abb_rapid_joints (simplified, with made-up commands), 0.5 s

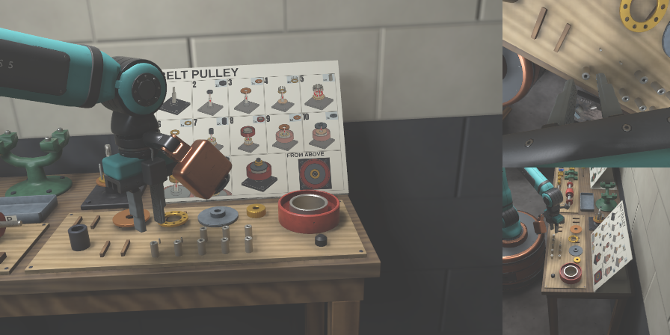R joints 4 -5 114 0 71 89, 589 -39 67, 0 0 -100, 100 -5 0, 27. Camera 194 -633 418, 69 63 -36, 66 -75 -5
MoveAbsJ [4.3,-4.9,113.9,0.3,70.8,88.7], v10, fine, tool0;
g_MoveTo 27.4;

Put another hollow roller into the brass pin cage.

MoveAbsJ [4.6,-4.6,115.6,-0.2,68.7,88.4], v40, fine, tool0;
